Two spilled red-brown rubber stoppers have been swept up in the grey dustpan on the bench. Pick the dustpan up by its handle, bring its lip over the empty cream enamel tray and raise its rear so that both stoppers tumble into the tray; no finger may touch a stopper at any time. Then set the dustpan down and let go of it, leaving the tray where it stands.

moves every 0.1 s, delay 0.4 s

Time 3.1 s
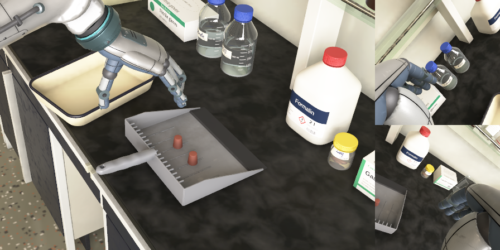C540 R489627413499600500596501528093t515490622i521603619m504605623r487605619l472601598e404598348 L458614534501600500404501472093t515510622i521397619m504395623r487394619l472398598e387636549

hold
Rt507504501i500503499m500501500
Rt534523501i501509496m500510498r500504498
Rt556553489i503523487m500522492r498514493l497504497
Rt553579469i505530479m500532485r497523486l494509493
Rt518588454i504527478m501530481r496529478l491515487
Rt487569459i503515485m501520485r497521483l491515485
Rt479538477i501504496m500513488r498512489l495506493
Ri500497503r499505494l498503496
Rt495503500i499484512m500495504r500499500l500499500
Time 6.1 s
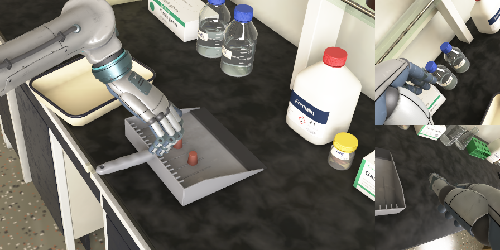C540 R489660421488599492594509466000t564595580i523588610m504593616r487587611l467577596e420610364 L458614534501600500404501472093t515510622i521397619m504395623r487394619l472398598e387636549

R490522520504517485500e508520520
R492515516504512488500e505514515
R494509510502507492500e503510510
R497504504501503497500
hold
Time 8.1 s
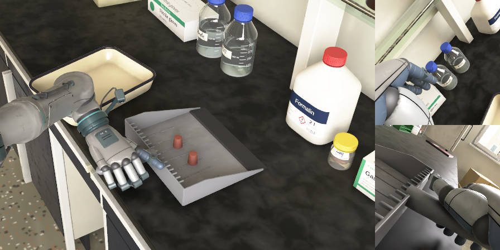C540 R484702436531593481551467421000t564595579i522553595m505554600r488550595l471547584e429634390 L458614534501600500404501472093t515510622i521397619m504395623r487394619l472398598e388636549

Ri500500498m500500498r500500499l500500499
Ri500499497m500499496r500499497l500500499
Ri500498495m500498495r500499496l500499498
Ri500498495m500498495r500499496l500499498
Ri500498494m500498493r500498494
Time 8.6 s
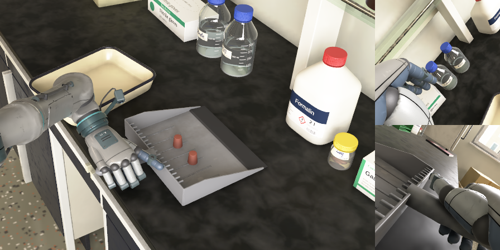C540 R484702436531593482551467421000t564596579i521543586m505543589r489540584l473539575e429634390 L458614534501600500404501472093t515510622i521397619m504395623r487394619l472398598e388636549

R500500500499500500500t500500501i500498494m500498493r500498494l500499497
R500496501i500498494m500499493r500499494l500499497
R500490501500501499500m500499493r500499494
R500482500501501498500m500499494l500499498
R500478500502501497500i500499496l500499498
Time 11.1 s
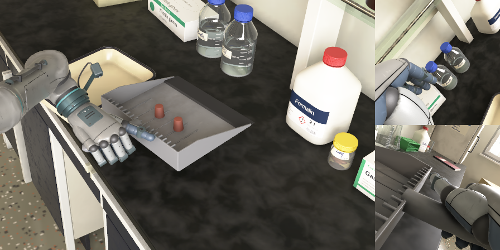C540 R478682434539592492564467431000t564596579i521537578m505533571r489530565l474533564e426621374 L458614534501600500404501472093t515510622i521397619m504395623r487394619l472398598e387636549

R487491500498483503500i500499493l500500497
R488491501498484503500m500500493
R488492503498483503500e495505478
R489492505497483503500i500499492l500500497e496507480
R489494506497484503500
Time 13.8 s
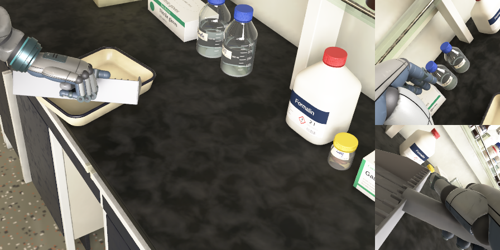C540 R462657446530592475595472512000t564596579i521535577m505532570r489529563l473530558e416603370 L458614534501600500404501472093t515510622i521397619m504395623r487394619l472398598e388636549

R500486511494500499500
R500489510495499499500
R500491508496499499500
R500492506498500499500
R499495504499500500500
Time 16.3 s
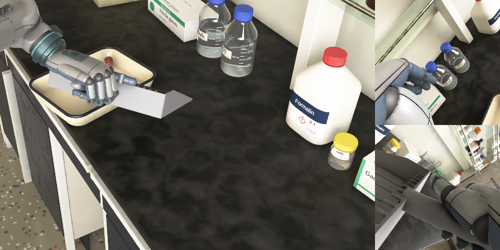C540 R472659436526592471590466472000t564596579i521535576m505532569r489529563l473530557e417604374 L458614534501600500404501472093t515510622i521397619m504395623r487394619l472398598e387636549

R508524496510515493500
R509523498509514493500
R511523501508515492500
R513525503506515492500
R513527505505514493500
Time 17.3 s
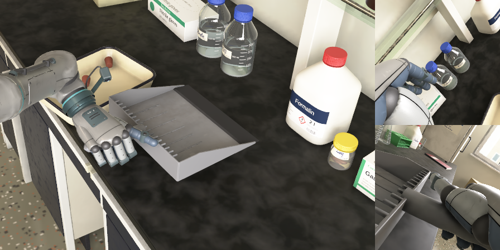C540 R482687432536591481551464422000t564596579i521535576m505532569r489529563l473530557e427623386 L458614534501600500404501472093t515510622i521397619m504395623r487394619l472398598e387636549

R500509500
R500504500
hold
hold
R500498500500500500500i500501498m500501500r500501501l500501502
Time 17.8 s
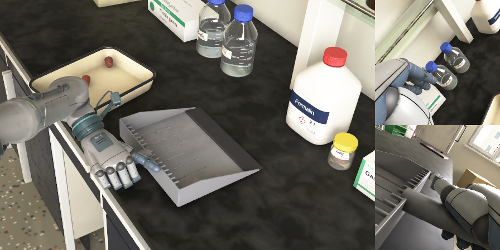C540 R483701433535591480548464420000t564596579i521535576m505532569r489529563l473530557e429631388 L458614534501600500404501472093t515510622i521397619m504395623r487394619l472398598e387636549

R500496500i500514519m500514526r500513527l499510522
R500493500i501536530m500543543r498544546l496536537
R500489499i501549529m500554541r497551542l494544533
R501485499i500539515m500543523l495536518
R501481499i502519505m500522507r499520506
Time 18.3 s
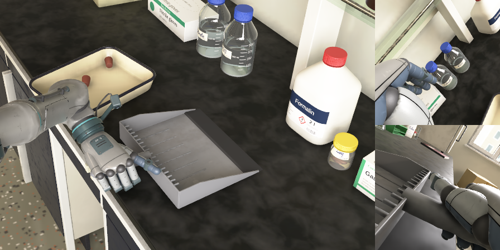C540 R483702432535591480548464420000t564596579i521536578m505532571r489529564l473530559e429631388 L458614534501600500404501472093t515510622i521397619m504395623r487394619l472398598e387636549

R498473499i502509501m500512501r499512501l499507501
R496466498
R492461496
R487459496
R483461496
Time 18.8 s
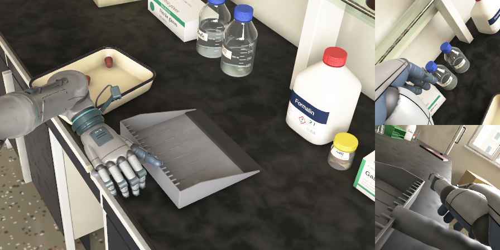C540 R484694432536591480548464420000t564596580i522584609m505586616r487581611l468574596e427625386 L458614534501600500404501472093t515510622i521397619m504395623r487394619l472398598e387636549

R482464497
R486474497e490484493
R491484498e494491495
R496492498e497495498
hold
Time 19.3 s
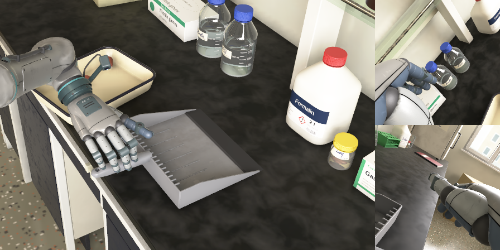C540 R477673430536591481548464420000t564596580i524588610m505592616r486587611l467576597e421610382 L458614534501600500404501472093t515510622i521397619m504395623r487394619l472398598e387636549

hold
hold
hold
hold
hold
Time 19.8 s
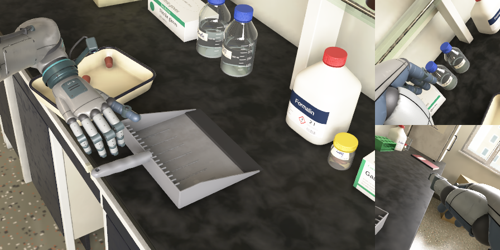C540 R474666429536591481548464420000t564596580i524588610m505592616r486587611l467576597e419607380 L458614534501600500404501472093t515510622i521397619m504395623r487394619l472398598e387636549

hold
hold
hold
hold
hold
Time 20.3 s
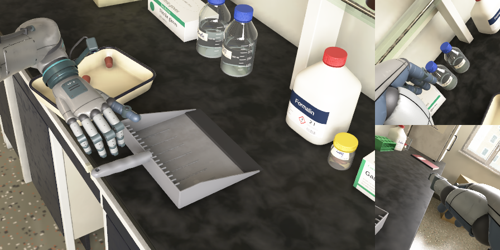C540 R474667429536591480548464420000t564596580i524588610m505592616r486587611l467576597e419607380 L458614534501600500404501472093t515510622i521397619m504395623r487394619l472398598e387636549

hold
hold
hold
hold
hold
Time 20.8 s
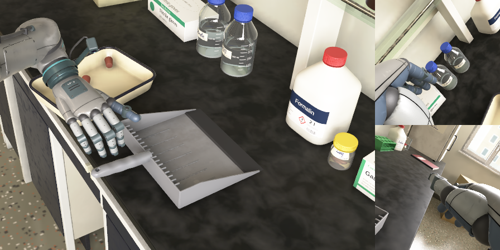C540 R474667429536591480548464420000t564596580i524588610m505592616r486587611l467576597e419607380 L458614534501600500404501472093t515510622i521397619m504395623r487394619l472398598e387636549

done
